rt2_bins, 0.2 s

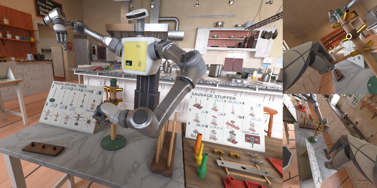R 500 -284 499, -4 1 -100, 46 89 0, 18, tips 15 27 134, 17 76 136, 7 47 80, -11 43 71. L 652 212 200, 3 -70 -71, -10 71 -70, 1, tips 17 -38 134, 18 -63 135, 7 -48 68, -11 -46 60. Base. Camera 990 627 471, -82 -51 -27, -54 84 6

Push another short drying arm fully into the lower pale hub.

0 116 157 121 146 138 134 220 128 129 128 128 126 128 128 128 128 128 128 128 128 128 127 128 128 128 249 128 129 128 128 127 128 128 128 128 128 128 128 128 128 128
